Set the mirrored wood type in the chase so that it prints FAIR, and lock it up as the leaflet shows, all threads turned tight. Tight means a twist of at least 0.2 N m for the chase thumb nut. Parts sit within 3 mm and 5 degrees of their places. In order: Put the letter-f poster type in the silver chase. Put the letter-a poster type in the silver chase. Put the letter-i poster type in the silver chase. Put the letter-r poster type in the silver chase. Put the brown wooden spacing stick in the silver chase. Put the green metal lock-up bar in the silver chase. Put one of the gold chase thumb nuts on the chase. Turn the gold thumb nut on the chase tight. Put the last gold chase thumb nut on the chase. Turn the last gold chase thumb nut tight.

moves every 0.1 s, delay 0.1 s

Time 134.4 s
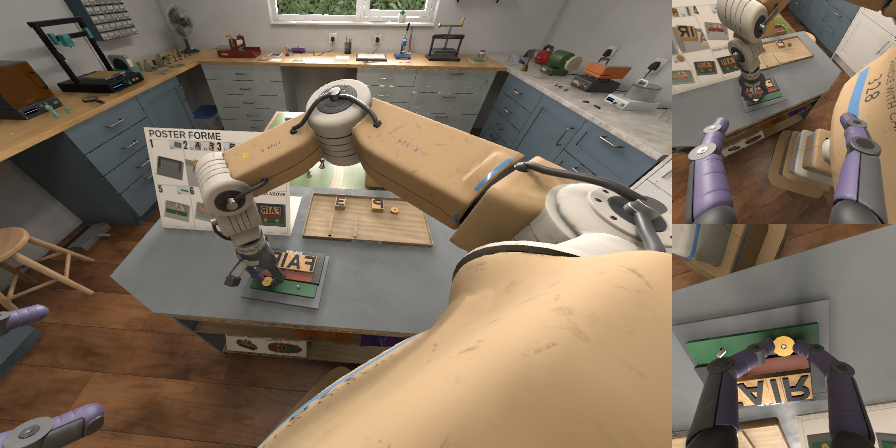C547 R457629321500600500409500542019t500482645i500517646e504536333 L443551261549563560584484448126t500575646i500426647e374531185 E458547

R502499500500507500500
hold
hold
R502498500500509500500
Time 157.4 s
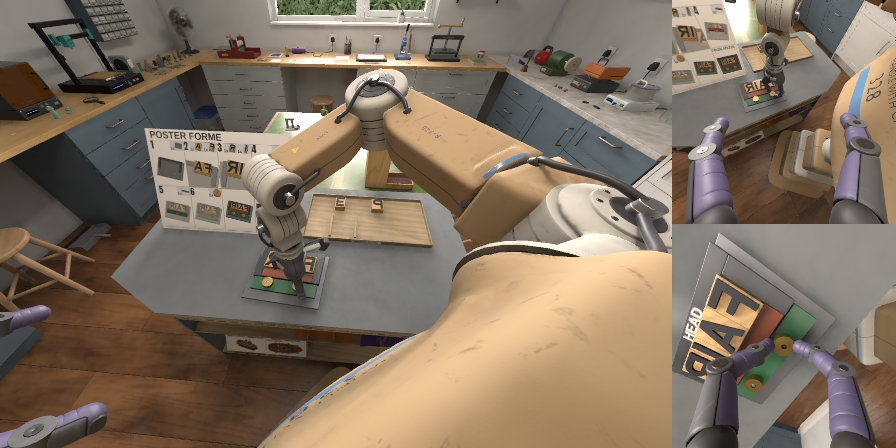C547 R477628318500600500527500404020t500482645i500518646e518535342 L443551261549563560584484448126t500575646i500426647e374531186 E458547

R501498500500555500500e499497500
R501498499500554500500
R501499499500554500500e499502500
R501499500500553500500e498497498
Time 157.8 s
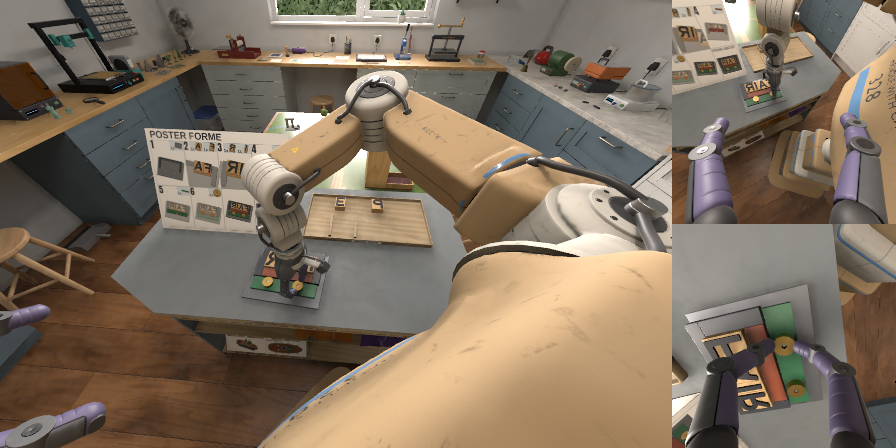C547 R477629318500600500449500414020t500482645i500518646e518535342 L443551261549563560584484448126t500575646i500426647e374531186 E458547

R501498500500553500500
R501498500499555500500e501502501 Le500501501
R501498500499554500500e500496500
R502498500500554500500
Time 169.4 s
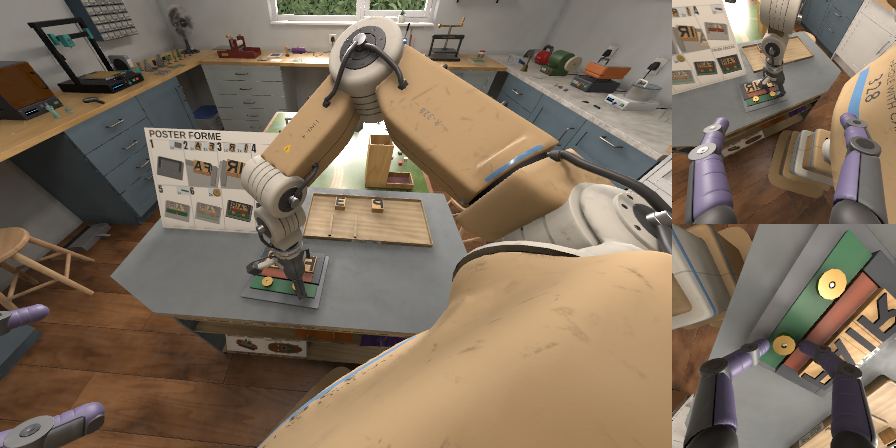C547 R477628318500600500455500589034t500475645i500525647e513521336 L443551261549563560584484448126t500575646i500426647e374530185 E458547

R501498500500498500500
R501499500
hold
Rt500504501i500495500
R502499500500502501500
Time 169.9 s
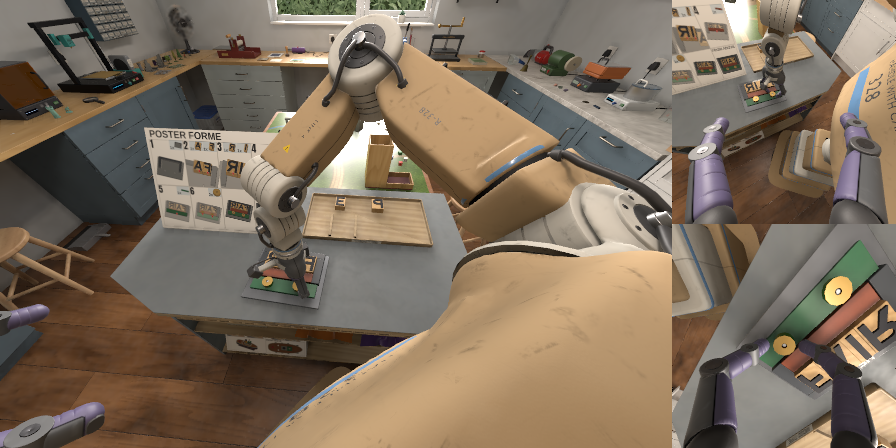C547 R477628318500600500451500587034t500475646i500525647e513521336 L443551261549563560584484448126t500575646i500426647e374530185 E458547

R502500500500503501500t500504500i500495500
R501500500500504500500t500506500i500495500
R501499500500508500500i500495500
R501499500500526500500t500501500i500499500
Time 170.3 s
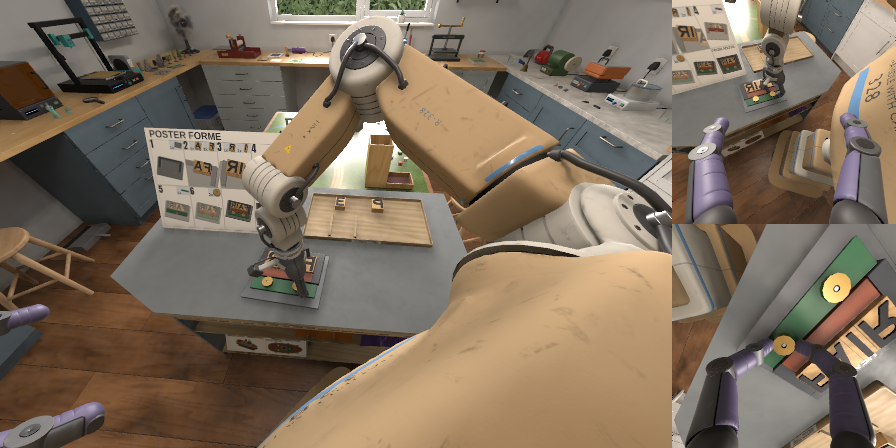C547 R477628318500600500456500590023t500480646i500520647e513521336 L443551261549563560584484448126t500575646i500426647e374530185 E458547

R501499500500545500500t500503498i500494498
R501499500500554500500t500507497i500489496
R502499499500555500500t500511496i500485494
R502499499500556500500
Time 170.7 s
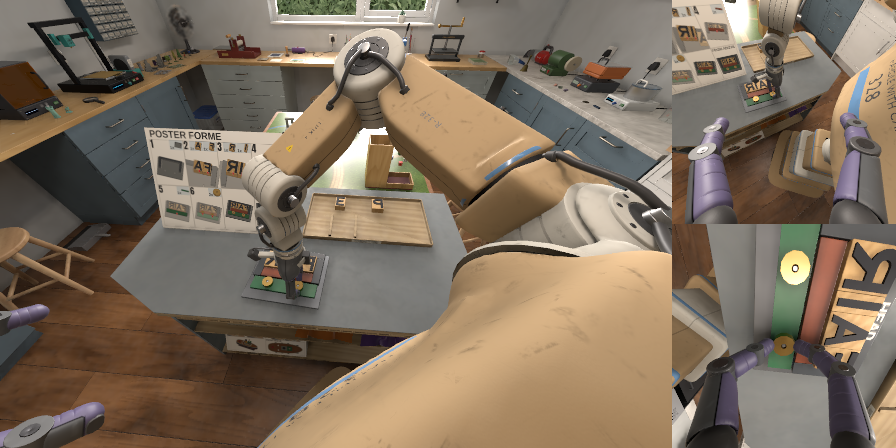C547 R477628318500600500518500598021t500481646i500518646e515524338 L443551261549563560584484448126t500575646i500426647e374530185 E458547

R502499500500557500500e502508503
R502498500500557500500
R501498499500557500500i500486495
R501499500500556500500
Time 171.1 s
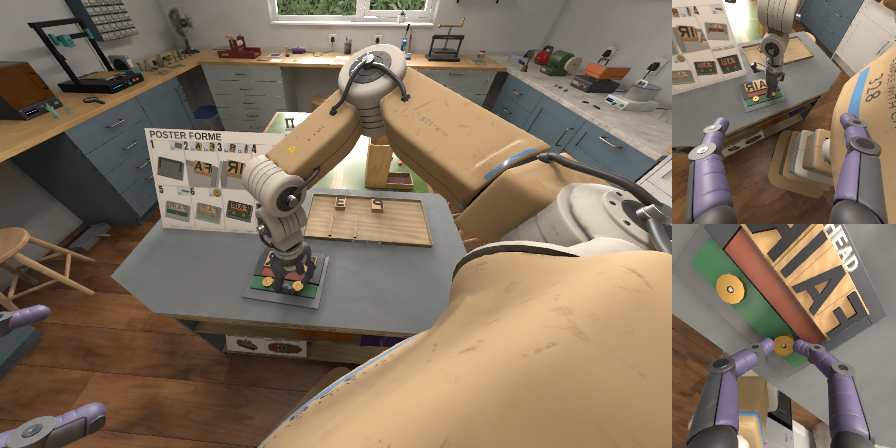C547 R477629318500600500585500553020t500481646i500518646e516528340 L443551261549563560584484448126t500575646i500426647e374530185 E458547

R501499500500556500500
R501498499500557500500e501506501
R501498499500557500500
R501498500500557500500
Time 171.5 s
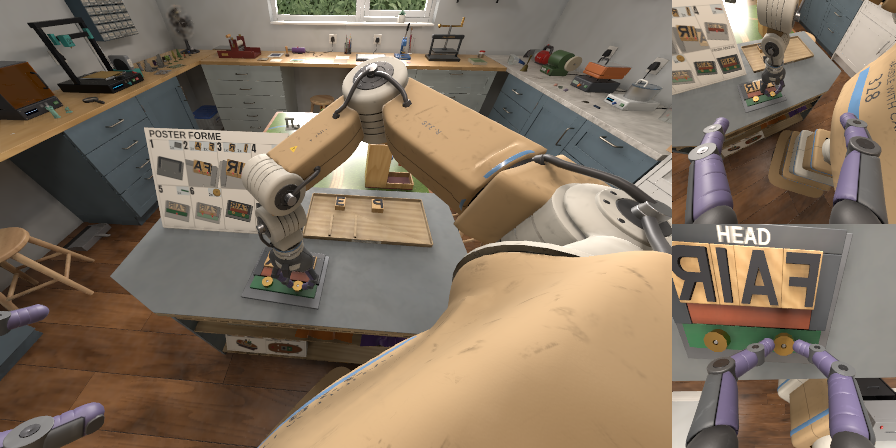C547 R477628318500600500596500474020t500481646i500518646e517531341 L443550261549563560584484448126t500575646i500426647e374530185 E458547

R501498500500556500500
R502499500500556500500
R502498500500556500500e501505502
R501498500500557500500e499498500
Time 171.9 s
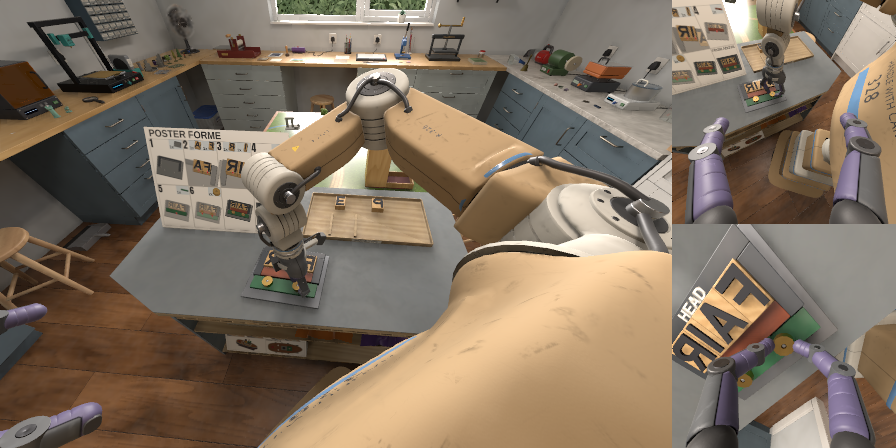C547 R477628318499600500546500411020t500481646i500518646e518535342 L443550261549563560584484448126t500575646i500426647e374530185 E458547

R501499500500556500500e498497499
R502498499500557500500
R501498499499557500500e500500500
R502498500499557500500e499498500 Le500501500
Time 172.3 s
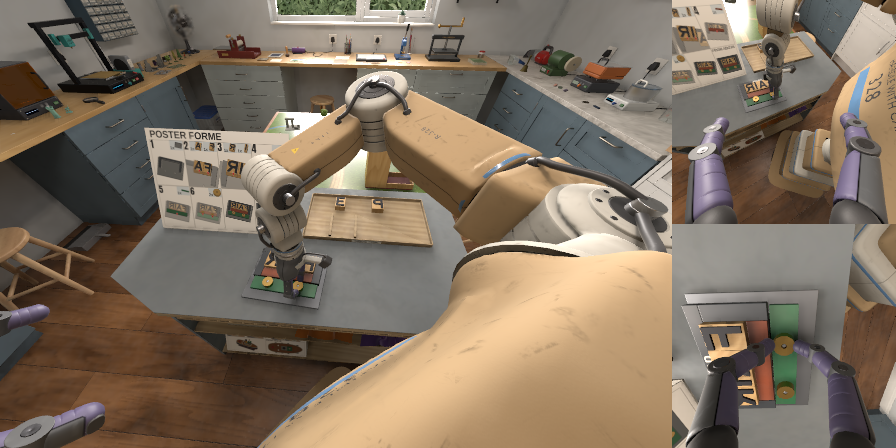C547 R477629318500600500466500406020t500481646i500518646e518536342 L443551261549563560584484448126t500575646i500426647e374530185 E458547

R502498500500557500500
R501498499500556500500e499500499
R501499500500556500500e499497499 Le500500501
R501498500500556500500
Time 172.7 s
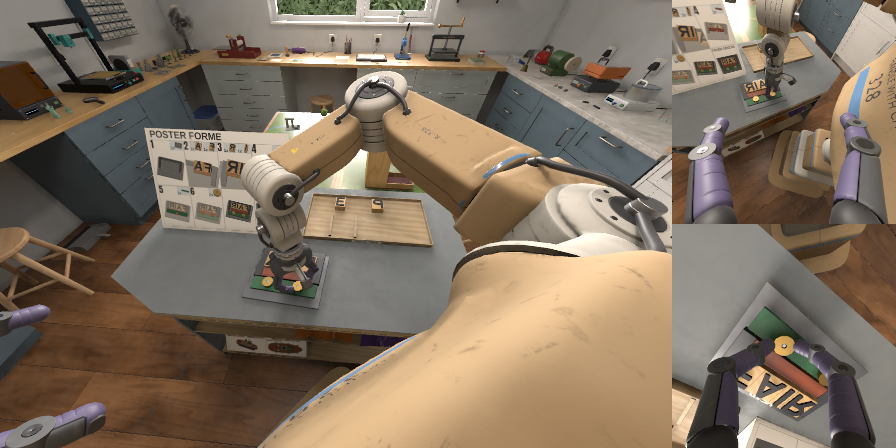C547 R477629318500600500408500461020t500482646i500518647e518536342 L443551261549563560584484448126t500575646i500426647e374531185 E458547

R502498500500556500500
R502498500500556501500e501501501 Le500501501
R501498500500553501500e500496500
R501498499500534500500
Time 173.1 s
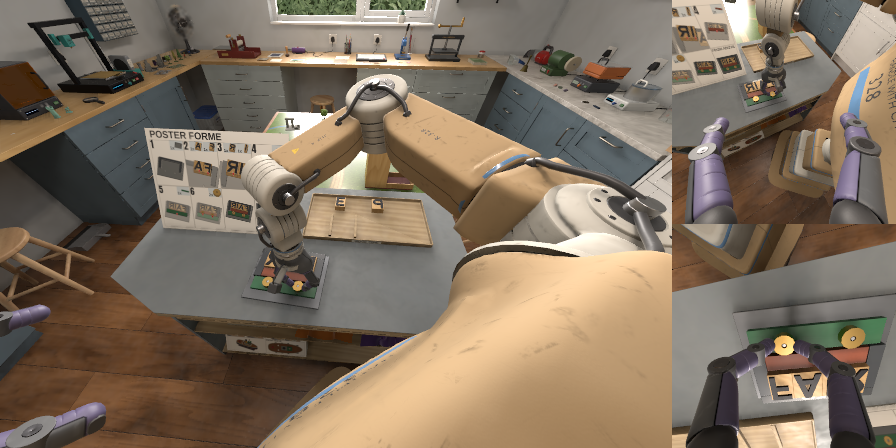C547 R477629318500600500409499541020t500482646i500518647e518537342 L443551261549563560584484448126t500575646i500426647e374530185 E458547

hold
hold
hold
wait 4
R502497500500499500500t500505498i500492497
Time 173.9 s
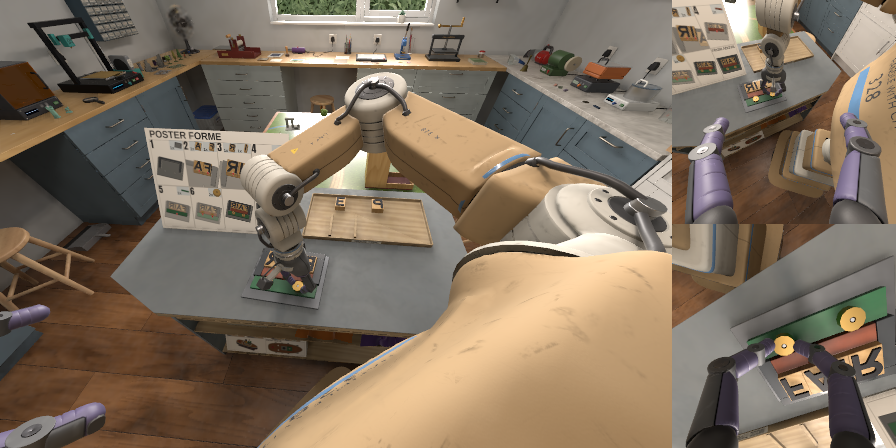C547 R477629318500600500419500558020t500482646i500518647e518536342 L443551261549563560584484448126t500575646i500426647e374530185 E458547

R502497500500493500500t500501500i500499500
R501498500500474500500t500498500i500502500
R501498499500455500500t500496500i500504500e498493499
R501499499500446500500t500494500i500506500
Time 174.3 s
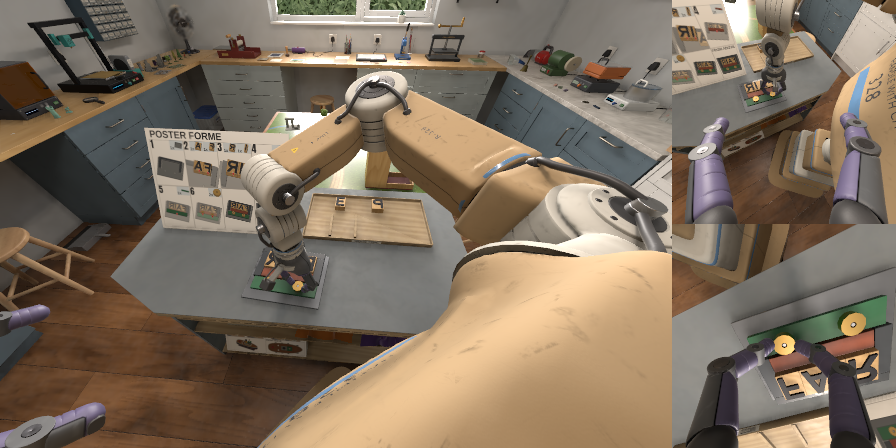C547 R477629318500600500410500544023t500480646i500520647e518535342 L443551261549563560584484448126t500575646i500426647e374530185 E458547

R501499499500445500500t500495500e498491499
R501499500500444500500
R501499500500443500500i500501500
R501499500500442500500e497491497
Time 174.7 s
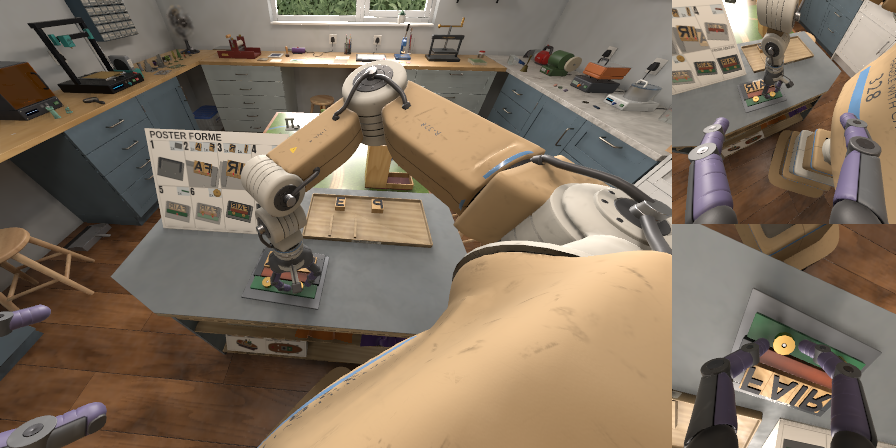C547 R477629318500600500406500466034t500474646i500525647e517532341 L443551261549563560584484448126t500575646i500426647e374530185 E458547

R502498500500444500500
R502498499500444500500
R501499499500444500500e497491497
R501499500500443500500
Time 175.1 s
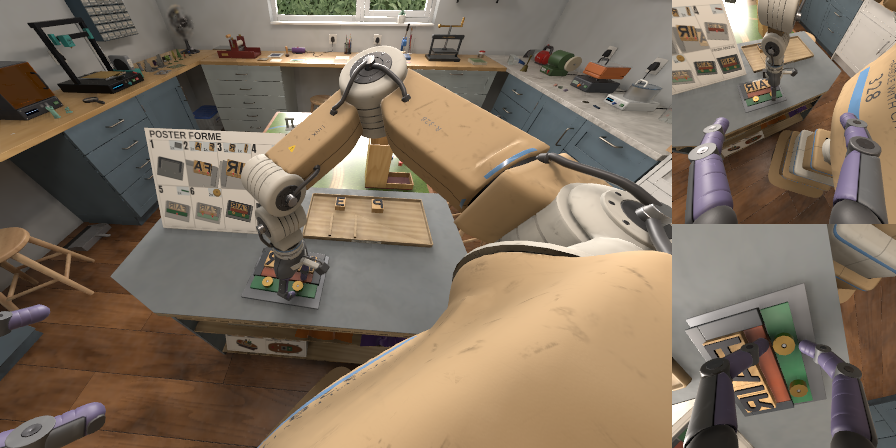C547 R477628318500600500462500407035t500474646i500526647e516528340 L443551261549563560584484448126t500575646i500426647e374530185 E458547

R501499500500443500500
R502499500500443500500e496490495
R501498500500443501500
R501498499500443501500
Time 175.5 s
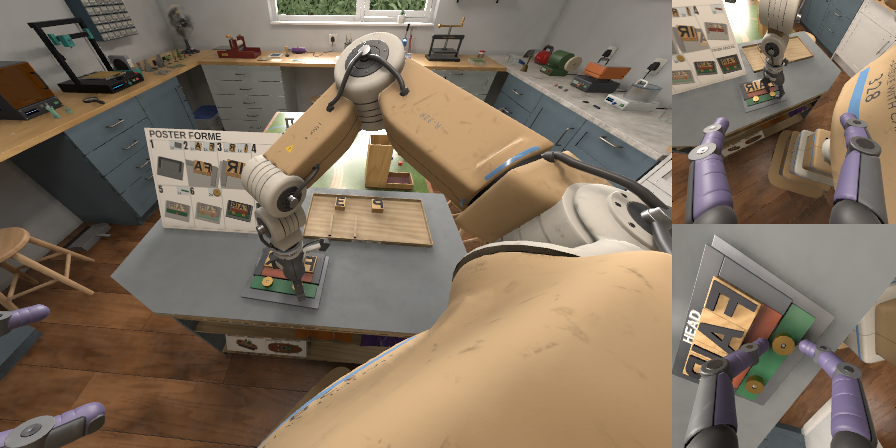C547 R477628318500600500543500410035t500474646i500526647e514524338 L443551261549563560584484448126t500575646i500426647e374530185 E458547

R501499499500444500500e499500500
R502499500501443500500
R501499500500444501500e502502502
R501499500500443500500
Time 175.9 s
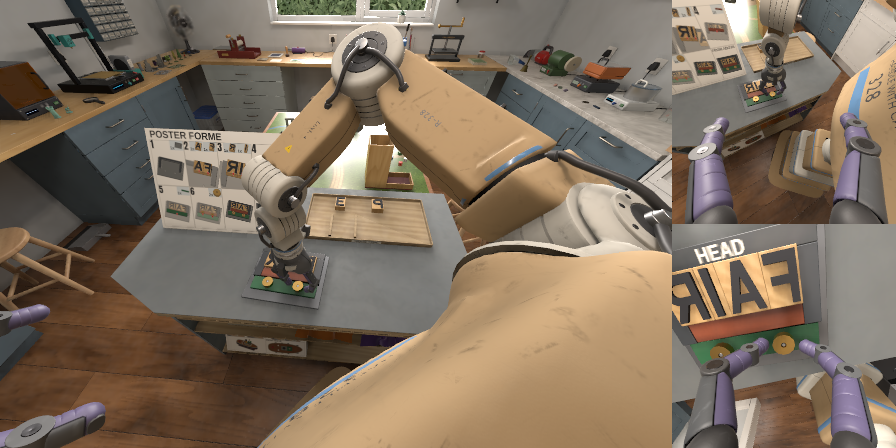C547 R477629318500600500596500471035t500474646i500526647e514523337 L443551261549563560584484448126t500575646i500426647e374530185 E458547

R501499500500442500500e499499499
R501499499500444500500e501503502
R502499499500447501500
R502499500500467501500
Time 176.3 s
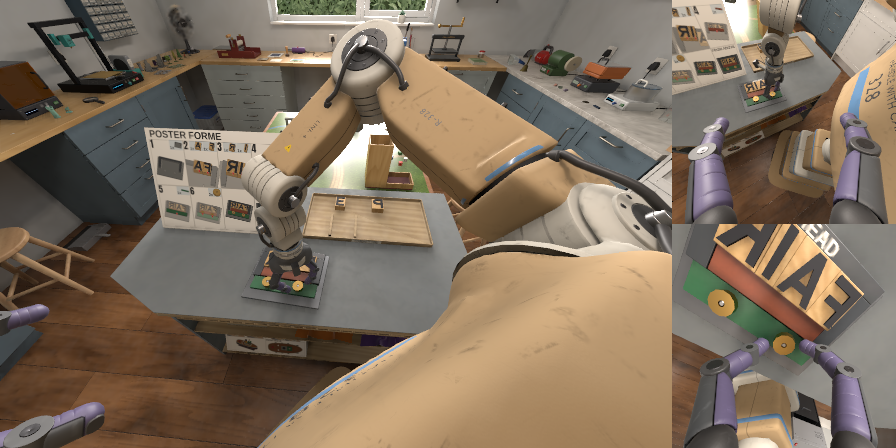C547 R477628318500600500586500552035t500474646i500526647e514523337 L443551261549563560584484448126t500575646i500426647e374530185 E458547

R501499500500488500500
hold
hold
hold
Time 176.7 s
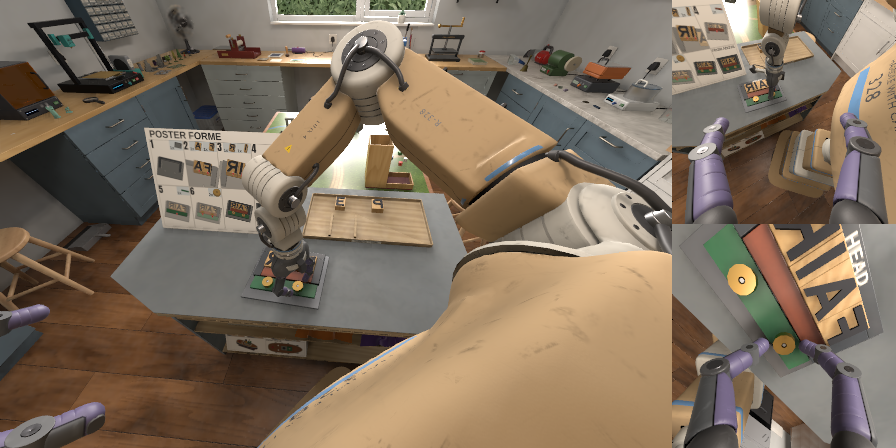C547 R477628318500600500567500574035t500474646i500525647e514522337 L443551261549563560584484448126t500575646i500426647e374530185 E458547

hold
R502499500
Ri500500499
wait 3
R501499499501501500500t500505500i500496501
R501500499501503500500
R501499500500504501500t500505500i500496500
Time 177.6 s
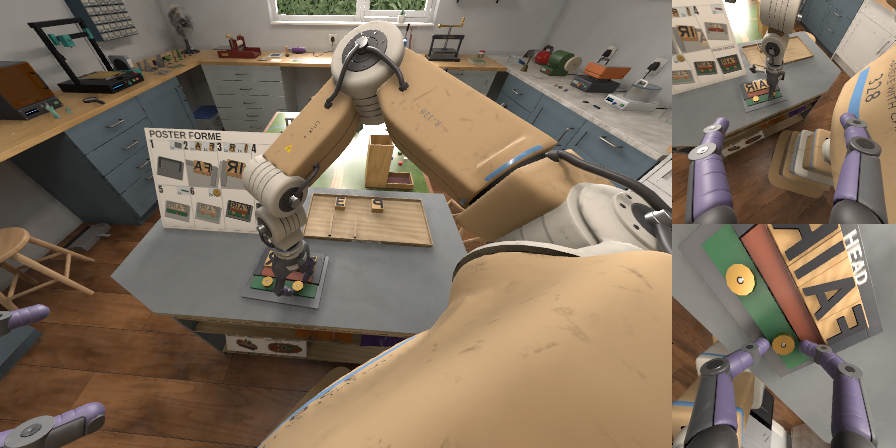C547 R477628318500600500567500574033t500475646i500525646e514522337 L443551261549563560584484448126t500575646i500426647e374530185 E458547

R501499500500508501500t500505500i500495500
R501500500500525500500t500505500i500495500
R501499500500543500500t500500499i500495500
R501499500500553500500t500504498i500495498
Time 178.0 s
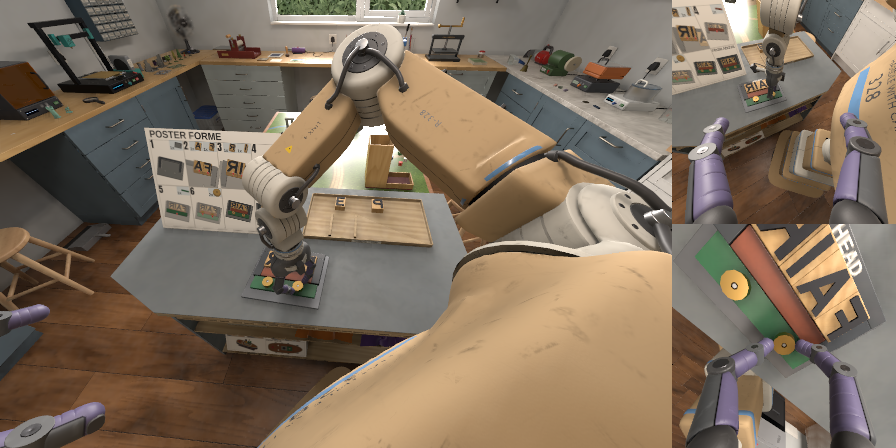C547 R477629318500600500580500561024t500480647i500520647e514523338 L443551261549563560584484448126t500575646i500426647e374530185 E458547

R501499500500555500500t500508497i500490496
R501499500500555500500t500511496i500486494e502507503
R502499500500555500500t500510497i500487495
R501499499500555500500t500510497i500487495
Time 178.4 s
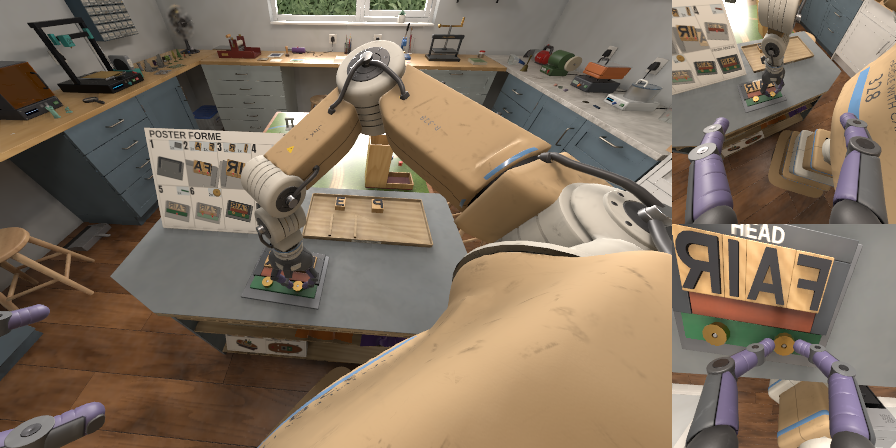C547 R477629318500600500599500486021t500481646i500518646e515527339 L443551261549563560584484448126t500575646i500426647e374530185 E458547

R501499499500555500500
R502498500500555501500e502506502
R502498500500556501500
R501499499500555500500
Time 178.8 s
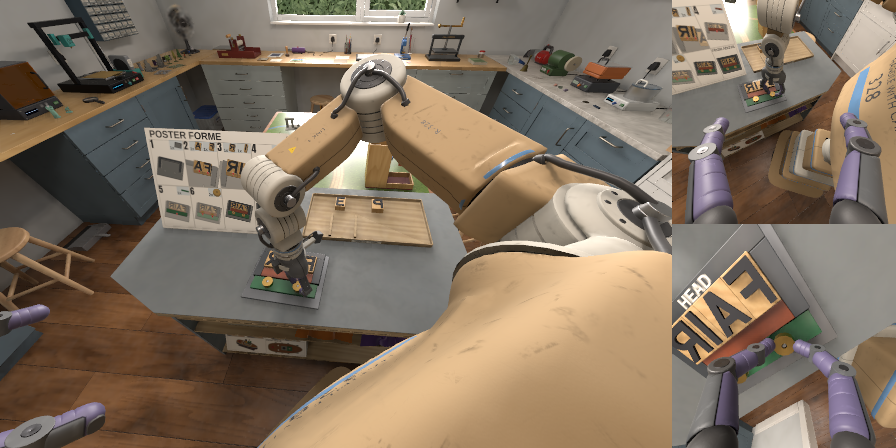C547 R477629318499600500558501419020t500482646i500518646e517531341 L443551261549563560584484448126t500575646i500426647e374530185 E458547

R501499499500554500500
R501499499499556500500
R501499499499555500500
R502499499500555500500e501505501 Le500501500
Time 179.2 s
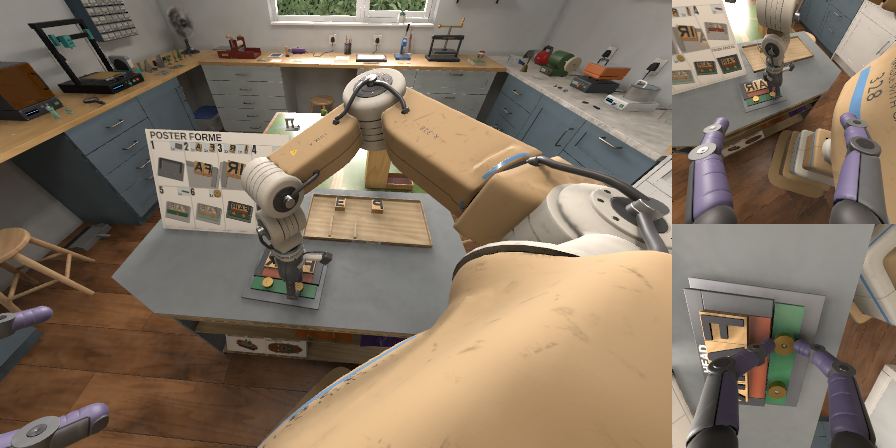C547 R477630318500600501481500402020t500482646i500518646e518535342 L443552261549563560584484448126t500575646i500426647e374531185 E458547

R501499499500555501500e499497499 Le500504504
R501499499499555501500
R501499500499556501500e501503501 Le500502502
R501498500499556500500e500499499
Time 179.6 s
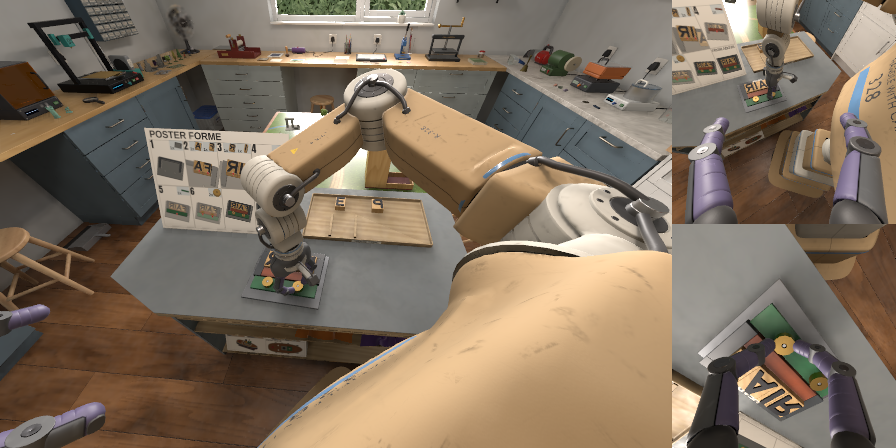C547 R477629318500600501417500445020t500482646i500518646e518535342 L443551261549563560584484448126t500575646i500426647e374531185 E458547

R501498499500556500500e498497499
R501498499500554500500
R501498500500552501500
R501499500500533501500
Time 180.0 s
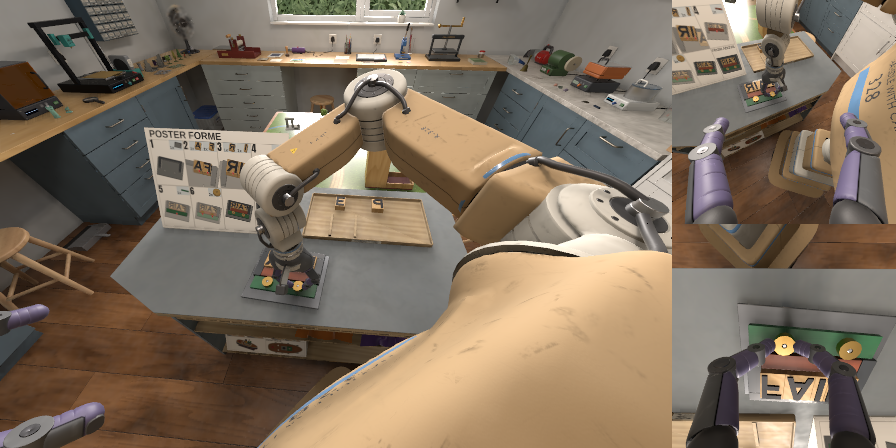C547 R477629318500600500403500522020t500482646i500518646e518535342 L443551261549563560584484448126t500575646i500426647e374530185 E458547

R501499500500513500500
R501498500500502500500
hold
Rt500507497i500490496
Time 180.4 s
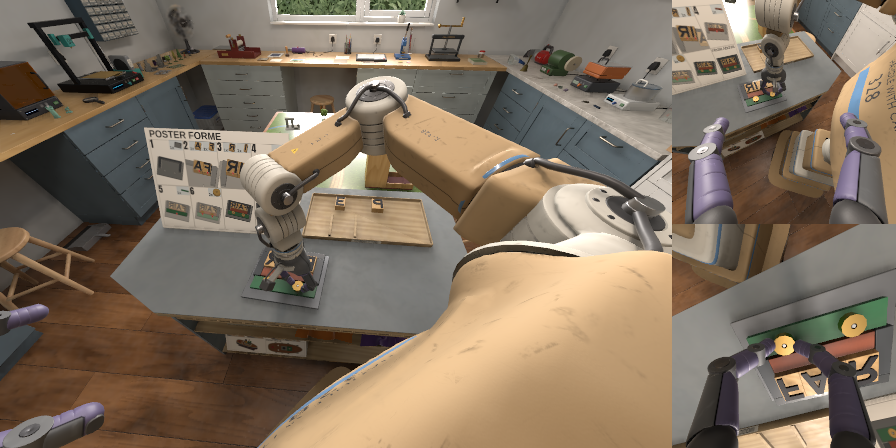C547 R477629318500600500413500550020t500482646i500518646e518537342 L443551261549563560584484448126t500575646i500426647e374530185 E458547

R501498500500498500500t500503499i500496499
R501498500500494500500t500499500i500501500
R501498499500476500500t500497500i500503500e498494500
R501499499500458500500t500495500i500505500
